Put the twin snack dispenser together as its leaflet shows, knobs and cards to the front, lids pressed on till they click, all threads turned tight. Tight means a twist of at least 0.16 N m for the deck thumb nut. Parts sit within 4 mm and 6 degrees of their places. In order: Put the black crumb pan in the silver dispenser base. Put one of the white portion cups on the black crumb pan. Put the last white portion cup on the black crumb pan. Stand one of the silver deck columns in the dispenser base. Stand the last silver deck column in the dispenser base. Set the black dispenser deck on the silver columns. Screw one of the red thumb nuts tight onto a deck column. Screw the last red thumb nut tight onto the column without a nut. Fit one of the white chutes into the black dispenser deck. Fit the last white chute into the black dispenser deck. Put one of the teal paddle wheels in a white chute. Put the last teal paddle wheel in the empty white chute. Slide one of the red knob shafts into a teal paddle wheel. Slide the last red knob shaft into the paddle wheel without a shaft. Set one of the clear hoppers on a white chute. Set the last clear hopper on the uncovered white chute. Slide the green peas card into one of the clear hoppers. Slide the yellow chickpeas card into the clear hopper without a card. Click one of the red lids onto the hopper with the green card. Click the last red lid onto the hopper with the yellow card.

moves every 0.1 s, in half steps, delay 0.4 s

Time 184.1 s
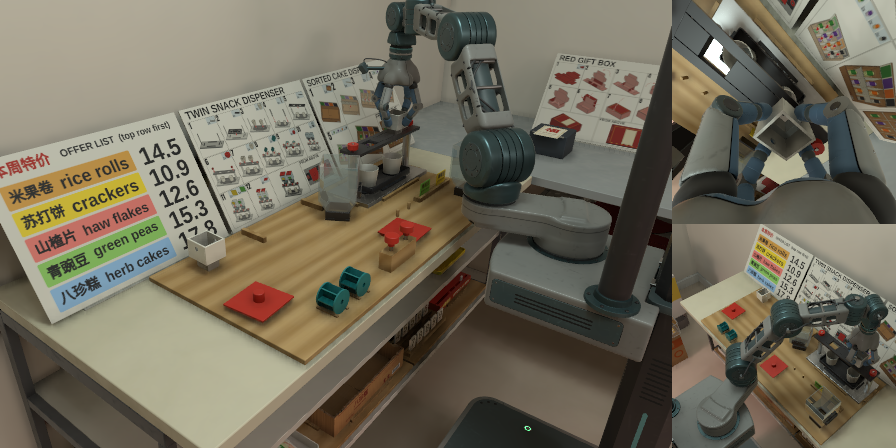C527 R544605618499600500560501580049t500466656i532500656m500534658r469500656e569541550

hold
Rt500512496i483501493m500479491r516501494
Rt500501500i501500500m500501500r501500500
Rt500498500i502500500m500502500r498500500
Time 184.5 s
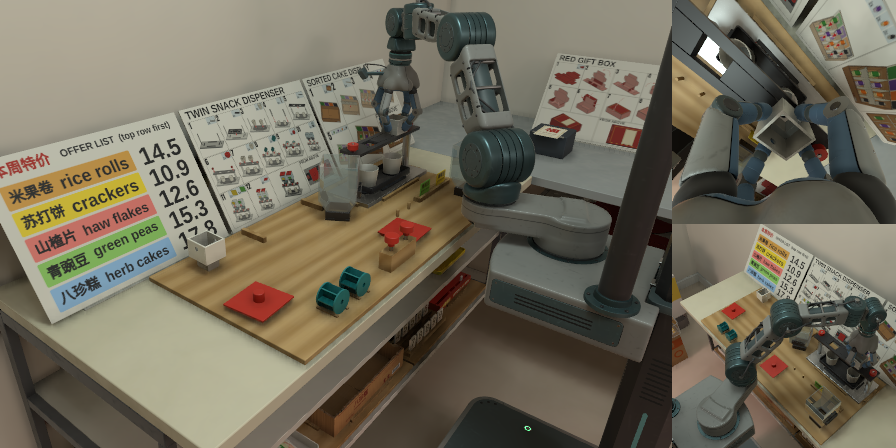C527 R544607618499600500560501580049t500466656i532500656m500534658r469500656e569541550

Rt500496500i504500500m500504500r496500500
Rt500494500i507500500m500506500r492500500
Rt500493500i508500500m500506499r491500500
Rt500497501i506500501m500504500r494500501
Rm500501500
hold
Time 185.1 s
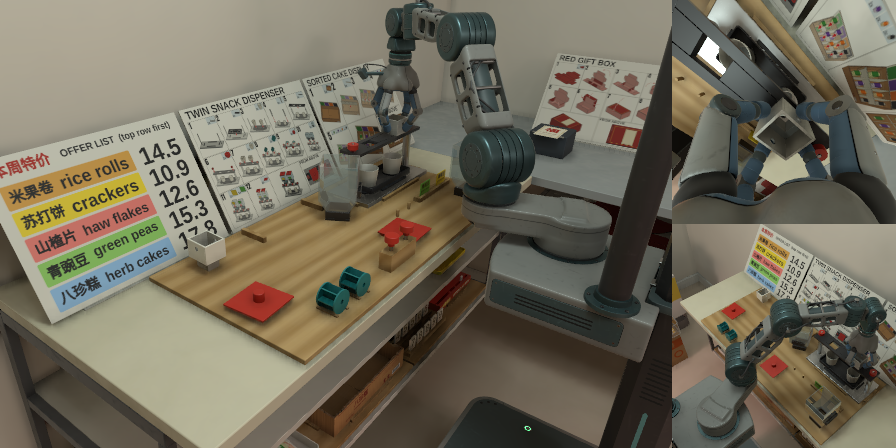C527 R543607618499600500560501580058t500461657i536500657m500539658r465500657e569541550

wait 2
R500476500t500498500i501500500m500501500r498500500
R497452495
R482444478500498500500
R461450455500494500500m500501500
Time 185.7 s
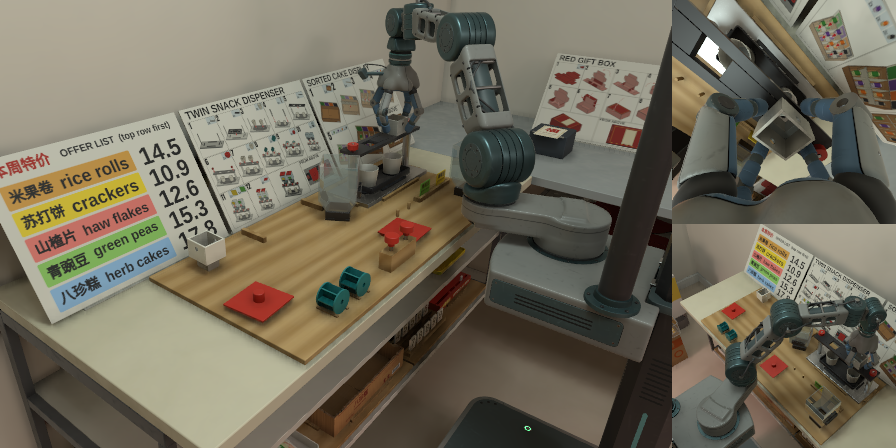C527 R544607618499600500560501580065t500458658i542500658m500542658r458500657e569541550

R438466425500484502500
R423484403499472504500
R416498396499466506500
R413508393501462506500
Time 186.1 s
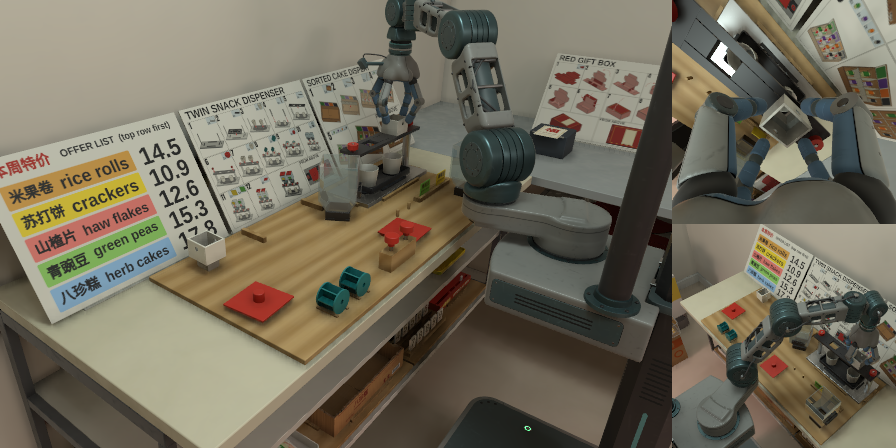C527 R541598615499600500559500581067t500457658i543500658m500543658r457500658e569538548

R415512393501460506500
R415512393501460506500
R414510395503458507500
R414512395502458509500
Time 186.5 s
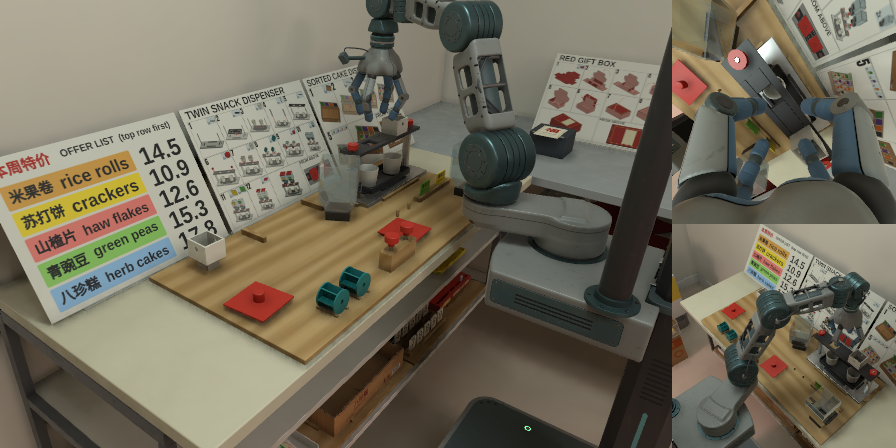C527 R524595595496600500542501591068t500456658i543500658m500543658r457500658e567533534

R414512395502456509500
R416514398505456507500e472504451
R414516397505456507500e468508450
R413516393505456507500
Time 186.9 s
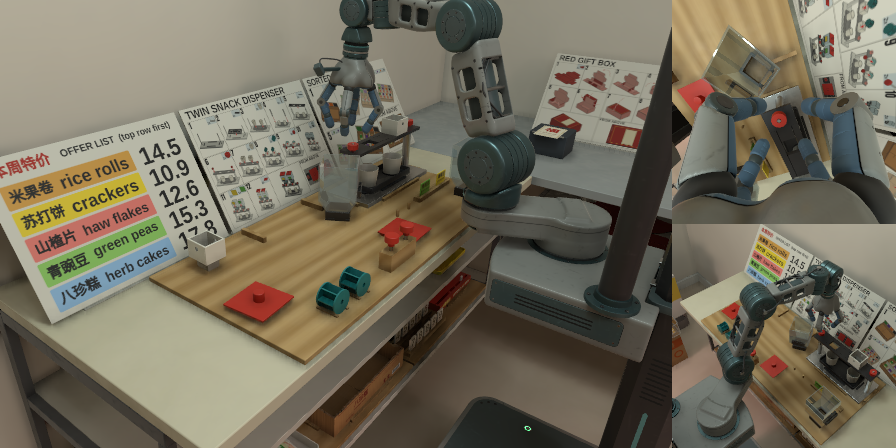C527 R506597573492600500512501599068t500456658i543500658m500543658r457500658e563531522

R416516398507458508500
R415518400507458508500
R414520395507458508500
R414522397507460508500
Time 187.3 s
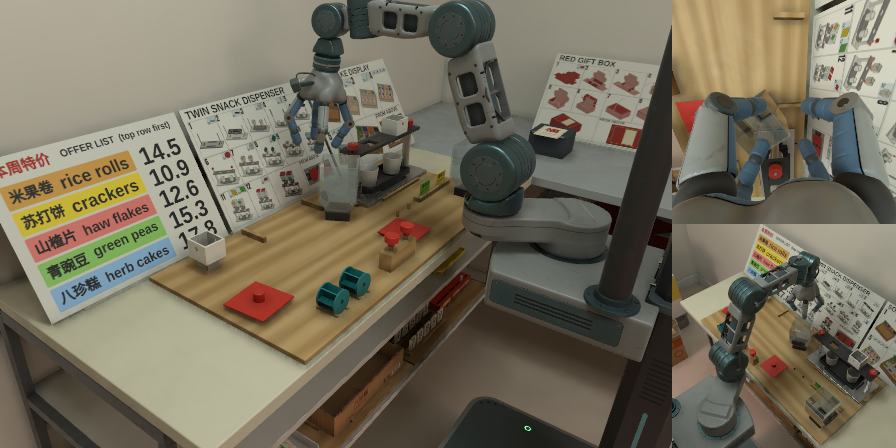C527 R487600550487599500480498598068t500456658i543500658m500543658r457500658e556533513

R416526398508462508500
R416528398508462508500
R418534398507464508500
R421540403507468508500
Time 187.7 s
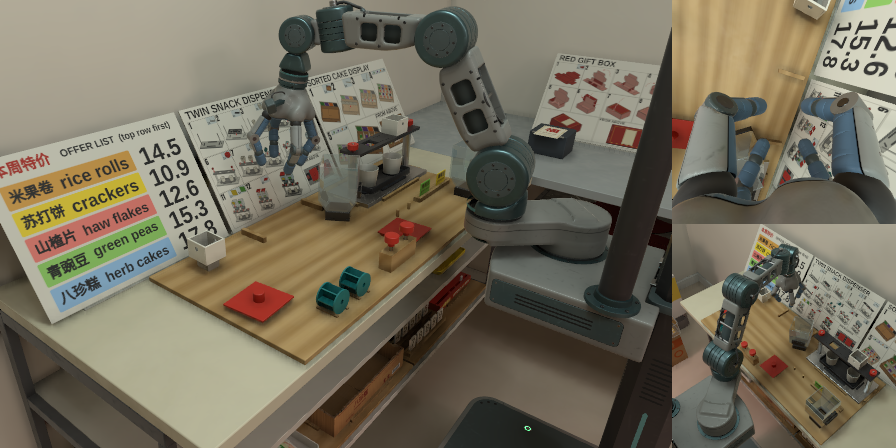C527 R469604528483598499451492587068t500456658i543500658m500543658r457500658e547536505

R428546415505478507500
R440550430503488505500
R460548457
R478542477
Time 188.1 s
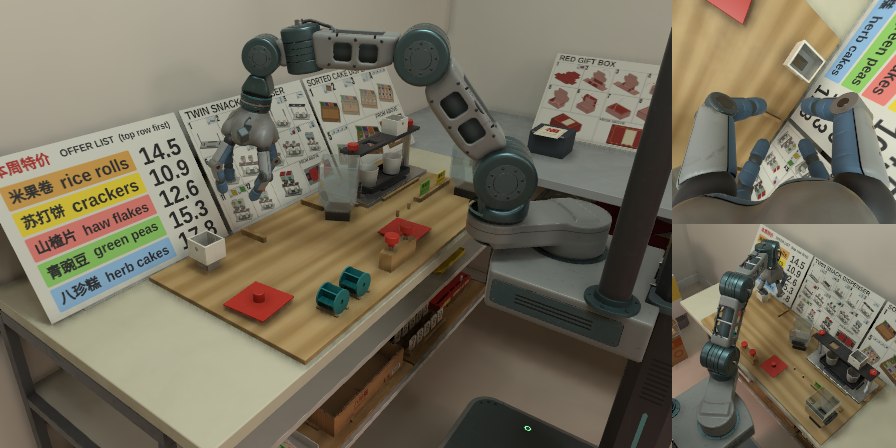C527 R451611506478598499430485569068t500456658i543500658m500543658r457500658e535545497

R492524492500500502500
hold
hold
R502500502
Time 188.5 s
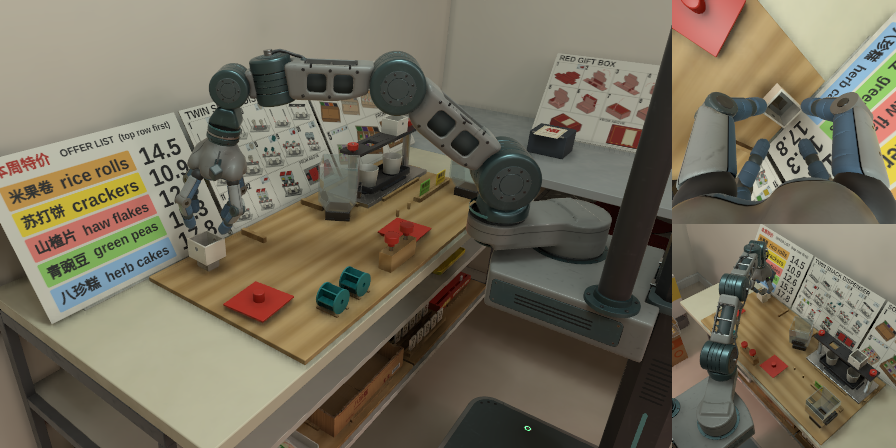C527 R440621493477597500424482563068t500456658i543500658m500543658r457500658e527554492

hold
hold
hold
hold
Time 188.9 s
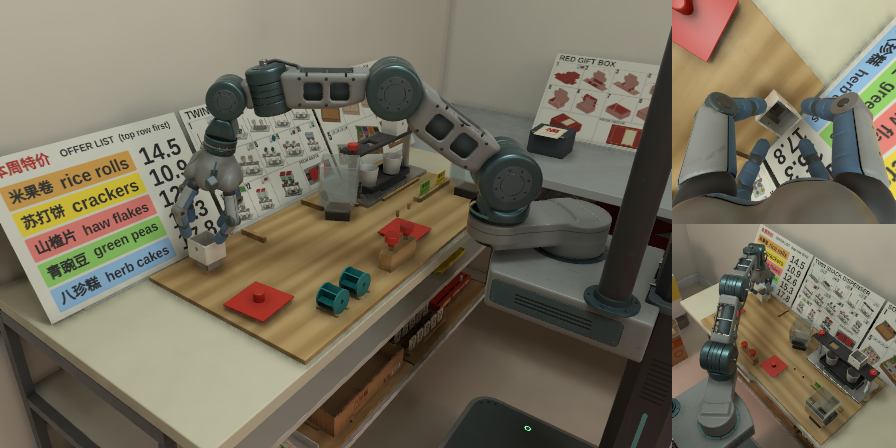C527 R439623492476597499424482563068t500456658i543500658m500543658r457500658e527554492

hold
R500510502
R501522504
R499532504
R500534500
R500528498
R502520500
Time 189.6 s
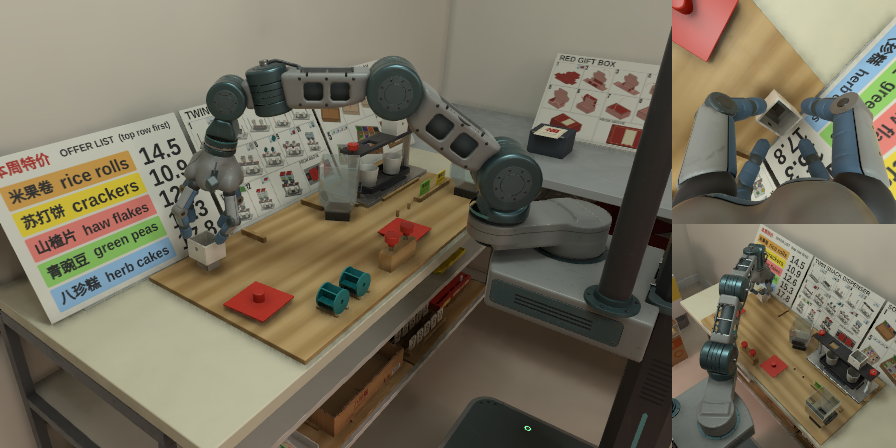C527 R440625493476597499424482563068t500456658i543500658m500543658r457500658e527554492

hold
R500504500
hold
hold
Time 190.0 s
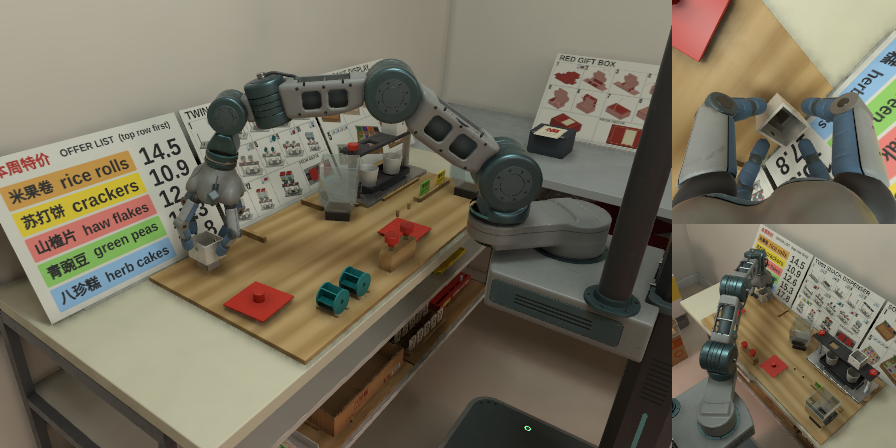C527 R439631493476597499424482563068t500456658i543500658m500543658r457500658e526555492

Rt500507500i494500500m500493500r506500500
Rt500513500i488500500m500487500r512500500
Rt500513500i488500500r512500500
Rt500505500
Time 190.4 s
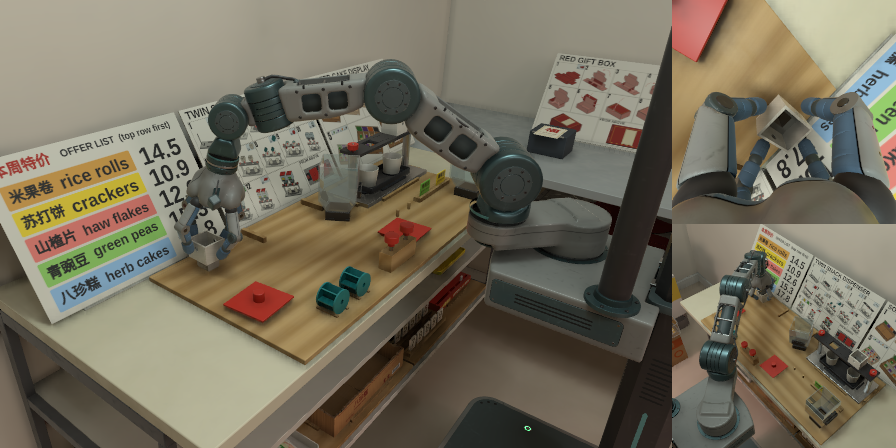C527 R440632493476597499424482563068t500456658i543500658m500543658r457500658e526556492

Rt500509496i489500495m500485494r510500495
R500500502t500518491i476500488m500471486r522500489
Rt500525487i466500481m500461479r532500482
Ri468500483m500463480r529500484
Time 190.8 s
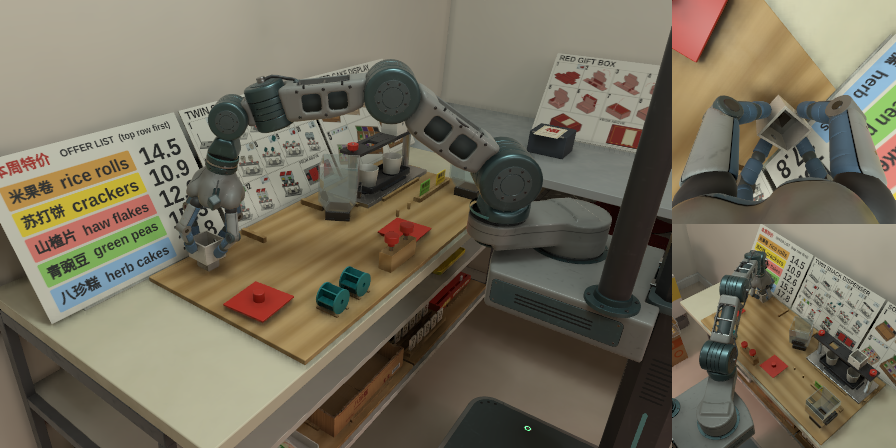C527 R440632493476597499424482563053t500465659i534500658m500537659r467500658e526555492

Rt500524489
Rr528500485
hold
R500496500
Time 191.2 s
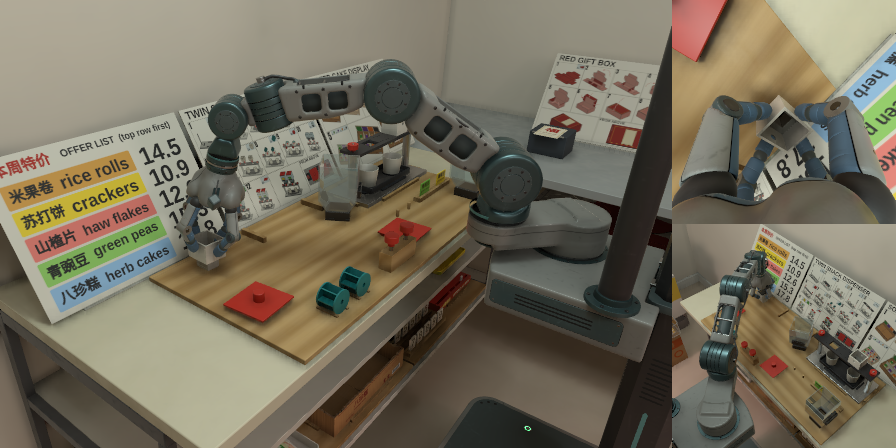C527 R440632493476597499424482563050t500466657i532500656m500535658r470500656e526556492

R502476502
R508450508500502500500
R523426525497512495500
R537416545495524487500
R555418569496534481500
R568426584497540475500
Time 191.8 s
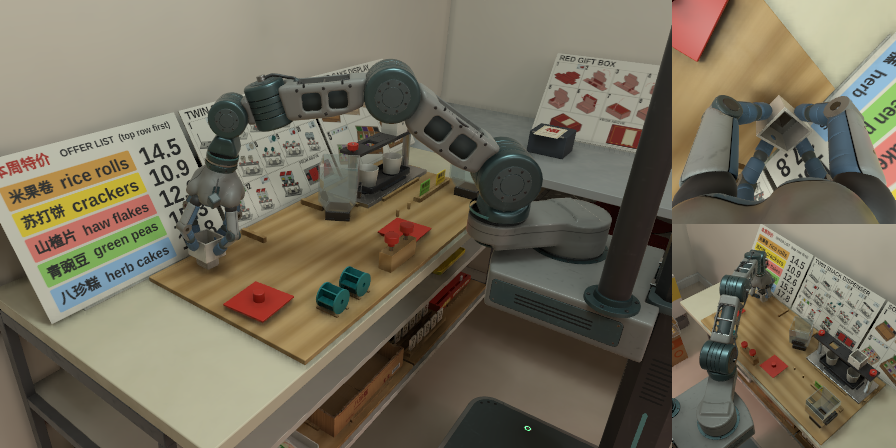C527 R440629493476597499425482563050t500466657i532500656m500535657r470500656e527554492

R577436590496544472500
R580446595495546474500
R583454600496548483500e538466559
R587460601498550491500
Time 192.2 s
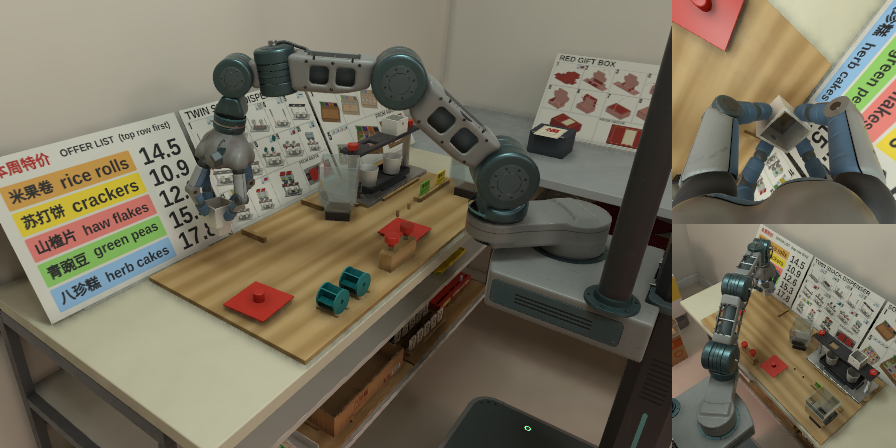C527 R449612504485599501436490577050t500466657i532500656m500535657r470500656e531549499

R590464604498550498500
R589468601500550498500m500463479r527500486
R589472601500550498500
R590474605502550500500
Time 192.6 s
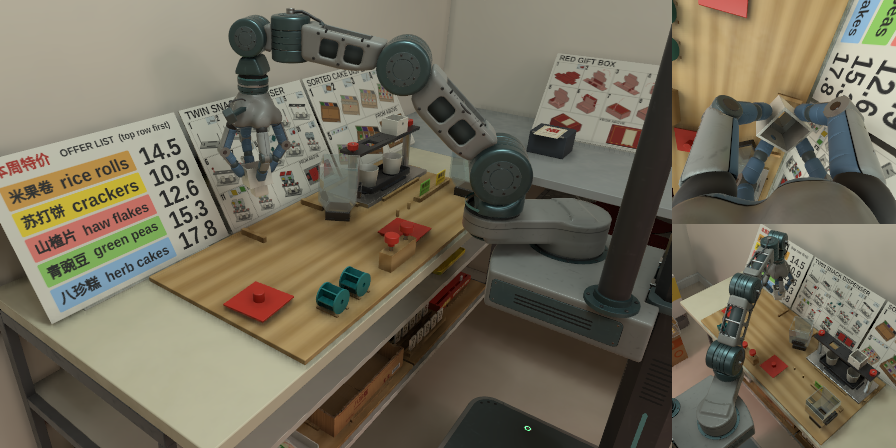C527 R466601524499600500465500594050t500466657i532500656m500535657r470500656e538542510

R590478602508550508500
R591482600516548512500
R593484600525546509500
R592488602527546506500
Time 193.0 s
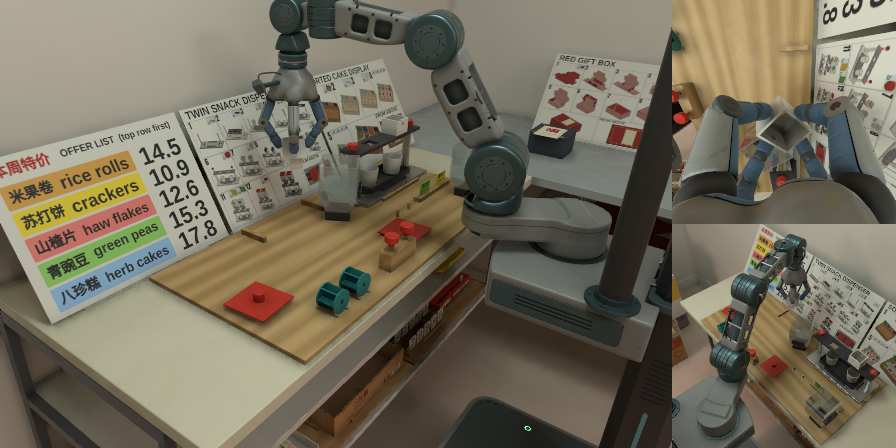C527 R484594546500600501501499600050t500466657i532500656m500535657r470500656e551534516

R592494602522544501500
R590502602515540497500
R580516593509530496500
R567526578505520497500
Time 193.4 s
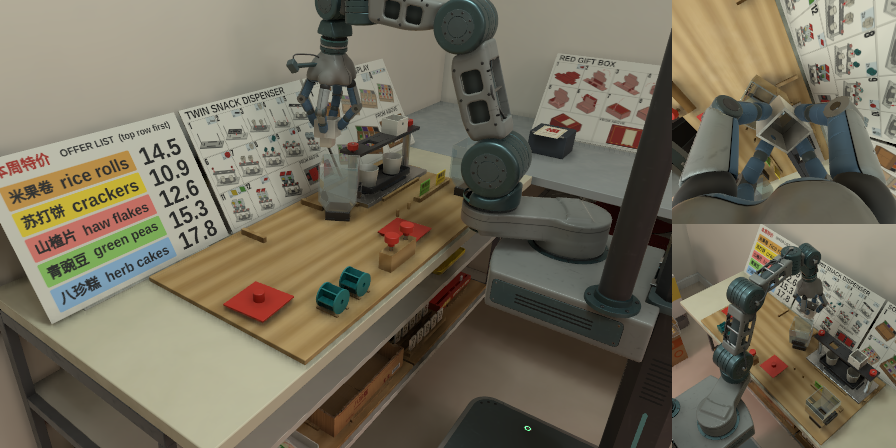C527 R503589568494599514535489593050t500466657i532500656m500535657r470500656e564529515

R546534553502510500500
R524536530
R510524510500500502500
hold
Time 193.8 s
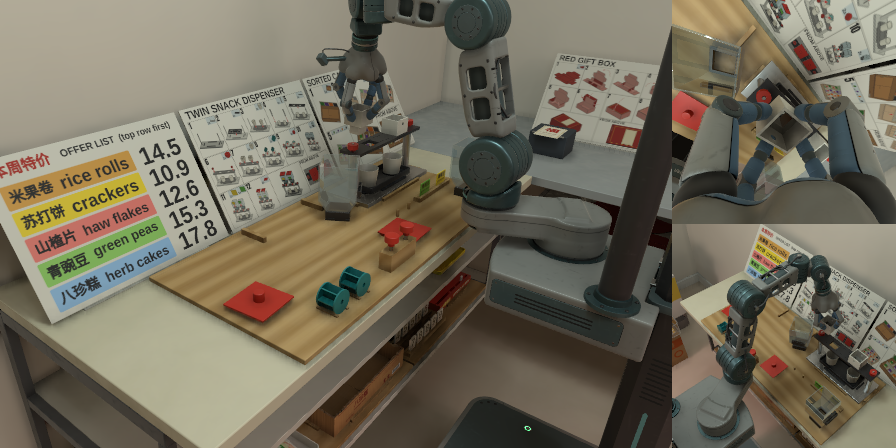C527 R521591588499597524558481580050t500466657i532500656m500535657r470500656e568529521

hold
hold
hold
R500500500
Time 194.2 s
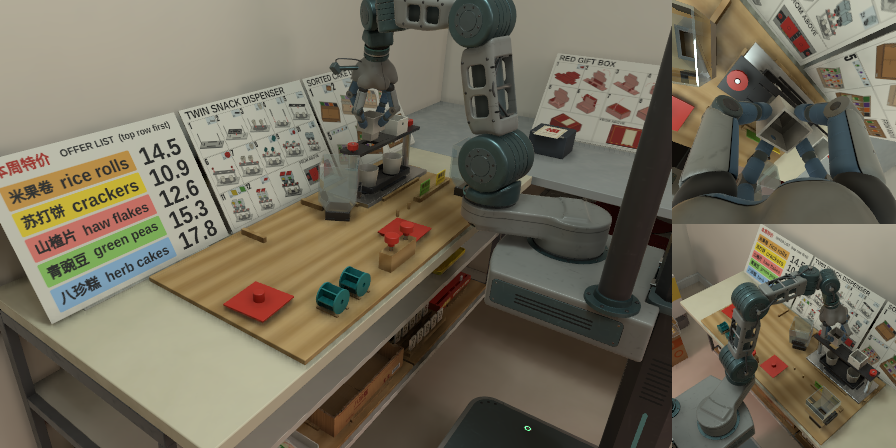C527 R526597594499597524560482578050t500466657i532500656m500535657r470500656e570528522

hold
Rm501463479r526500487
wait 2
R500506498
R498512498498500500500
R498520498
R498524498498500498500
R500524498
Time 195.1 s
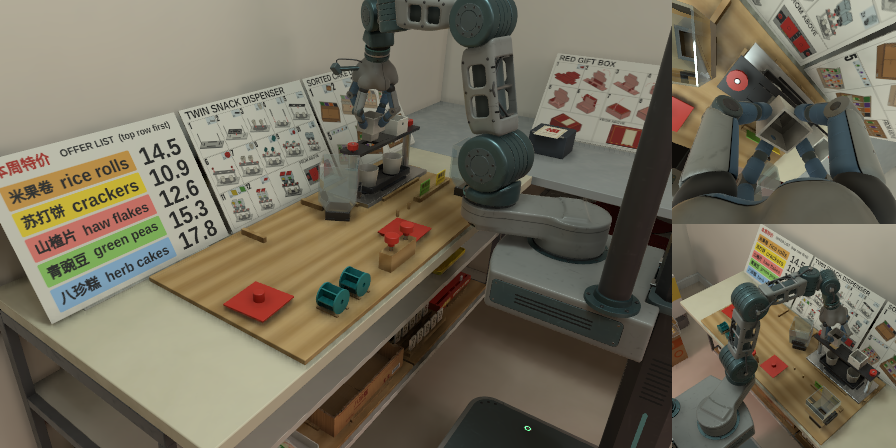C527 R526597594499597524560482578050t500466657i532500656m500535657r470500656e570528522

R500522500
R500518500
R500514500
hold
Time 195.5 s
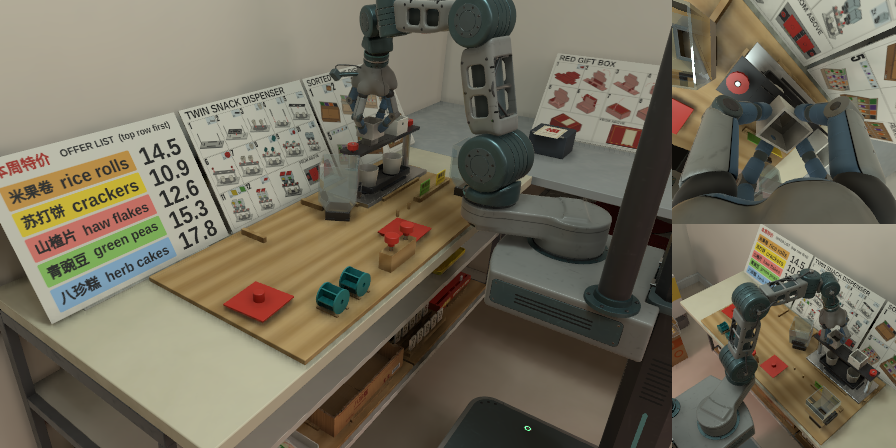C527 R525601593500597523560482578050t500466657i532500656m500535657r470500656e569529523

hold
Rt500518493i476500489m501471486r520500492
R500502500t500506498i492500497m500490497r507500498
Rt500499500i501500500m500501500r499500500
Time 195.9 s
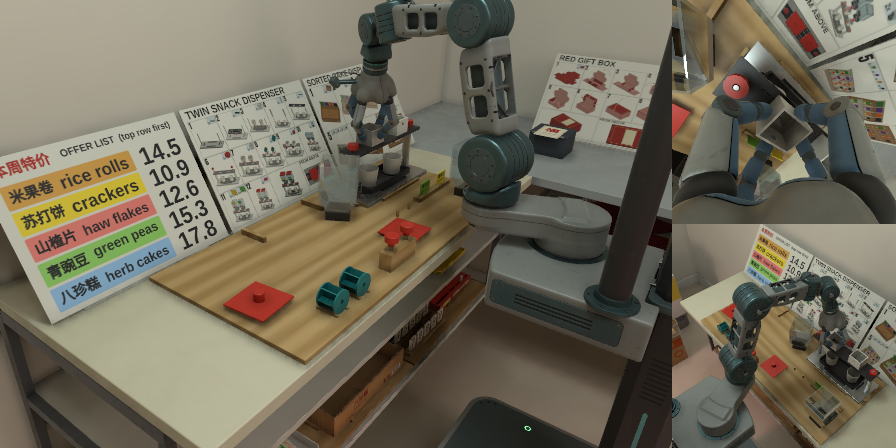C527 R525605593500597523560482578050t500466657i532500656m500535657r470500656e569529523

Rt500497500i503500500m500503500r497500500
Rt500495500i504500500m500505500r495500500
Rt500494500i507500500m500505500r491500501
Ri507500500r491500501
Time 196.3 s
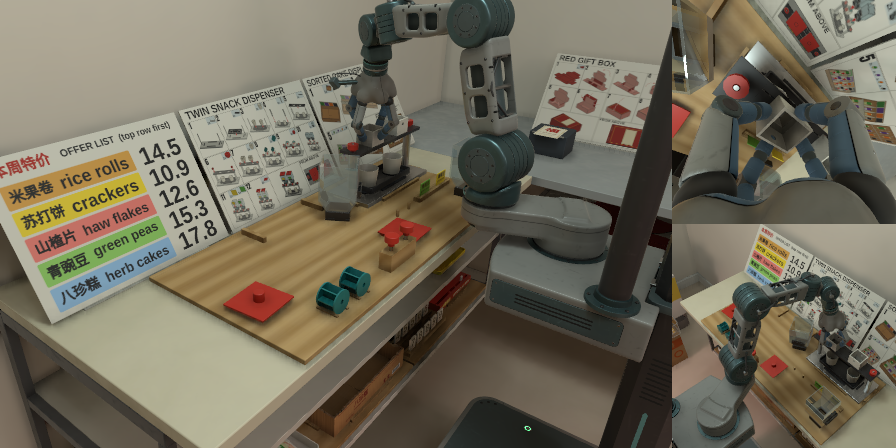C527 R526605593500597522560482578053t500465657i533500656m500536657r469500656e569529523

Rt500498501i505500501m500502500r494500501
hold
hold
R500478500
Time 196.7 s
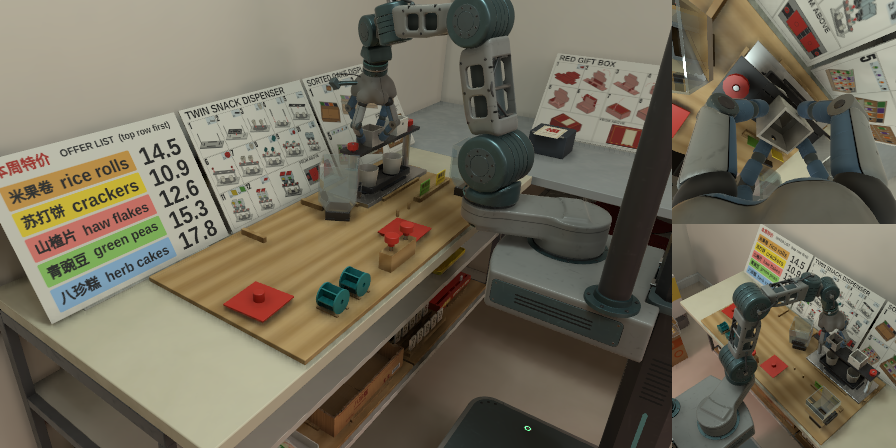C527 R526605593500597523560482578064t500458657i540500657m500542657r461500656e569529523

R499456496500498500500
R497450475498496500500
R495456448498490498500
R490478414497478495500
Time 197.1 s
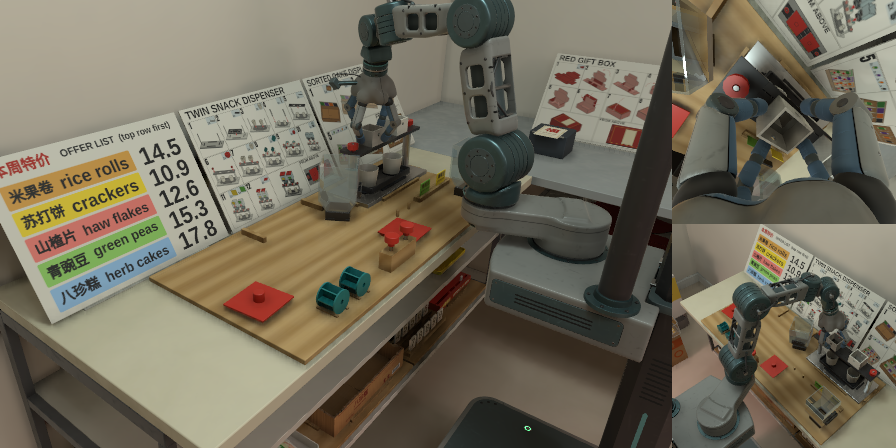C527 R525603593500597523560482578065t500458658i542500658m500542657r459500657e569529523

R490500387493466492500
R489514379494458490500e521494431
R488520379494454490500
R486526376492450490500
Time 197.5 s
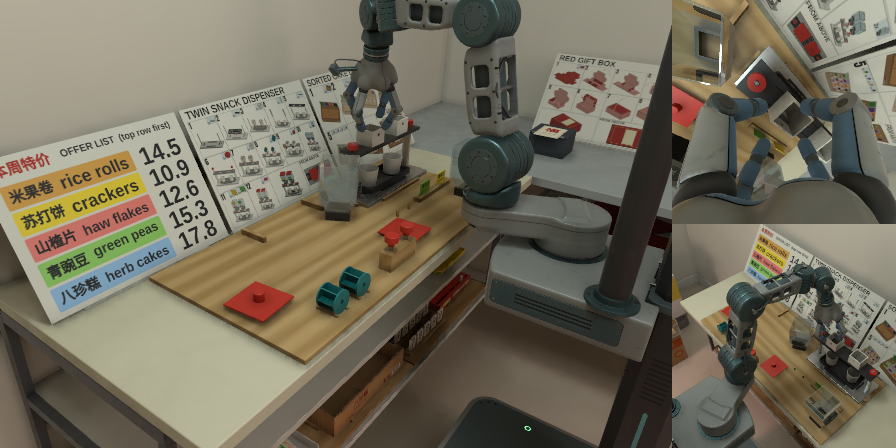C527 R524595582499598522552482583065t500458658i542500658m500542657r459500657e572527515

R488528379490448490500
R487528381490448490500
R487530381492448492500
R487532381491446494500
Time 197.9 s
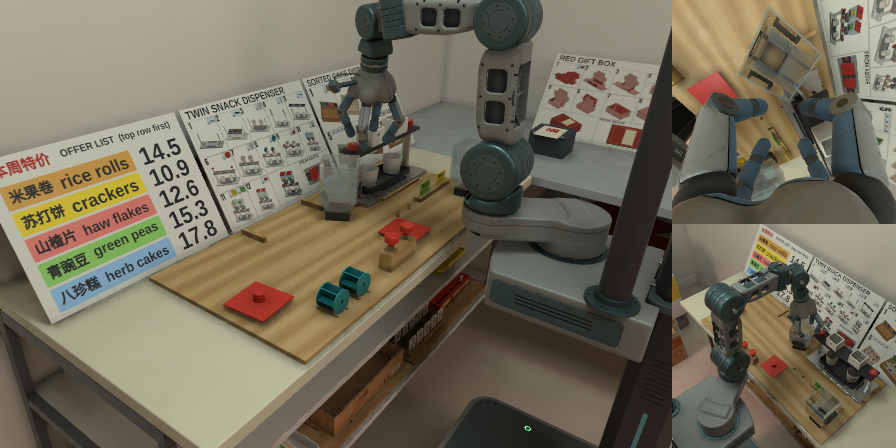C527 R522599556499599517520483597065t500458658i542500658m500542657r459500657e578526501

R489532381491446494500
R489532381491446496500
R487534381491446496500
R487534381491448496500
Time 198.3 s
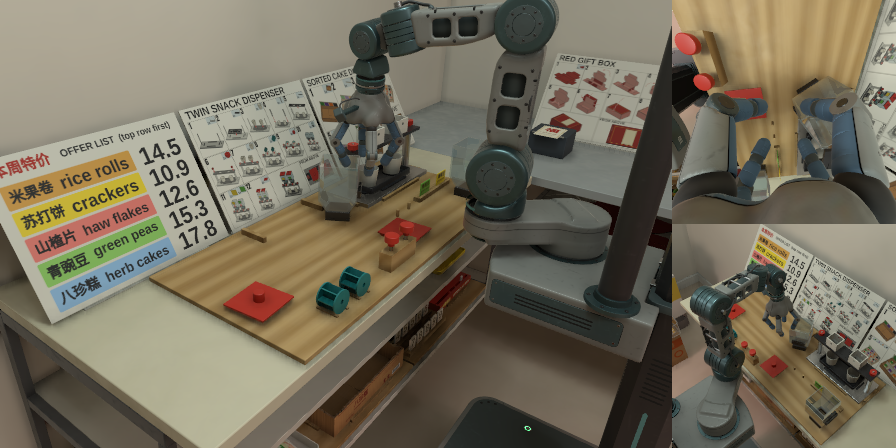C527 R519606530500599511480489597065t500458658i542500658m500542657r459500657e583526493

R487536382490452498500
R488540385490454498500
R488542387492458500500
R489542399494470501500
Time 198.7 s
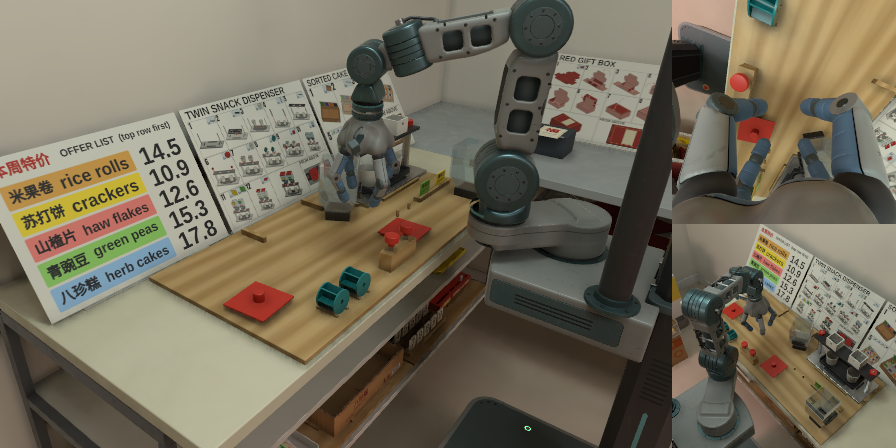C527 R516613505500600506444495583065t500458658i542500658m500542657r459500657e584526489

R491542418496482501500
R493538445498492502500
R495532466
R497518485
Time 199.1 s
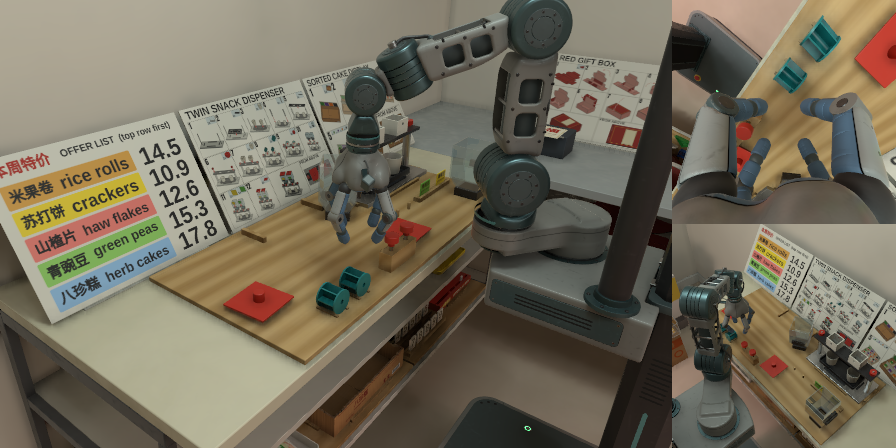C527 R514622481500600501422499563065t500458658i542500658m500542657r459500657e579526484

R499506496498500500500
hold
hold
Rt500503500i497500500m500497500r502500501
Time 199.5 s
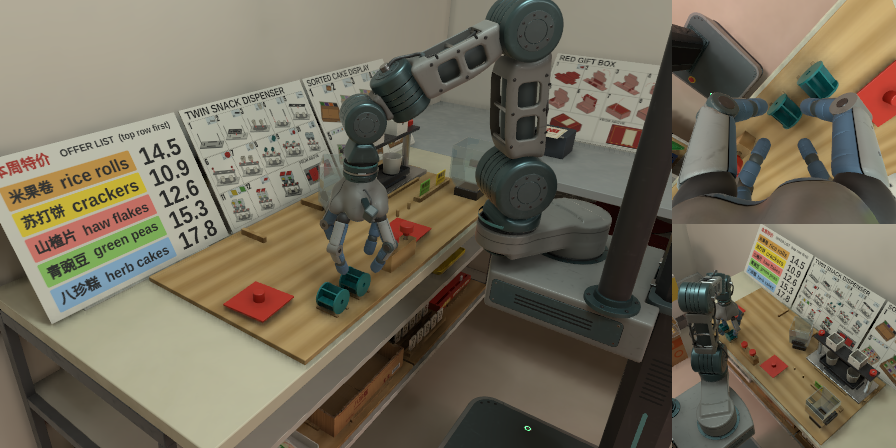C527 R513628472500600501420500560065t500458658i542500658m500542657r459500657e575527481

hold
Rm500497500
Rr501500500
hold
hold
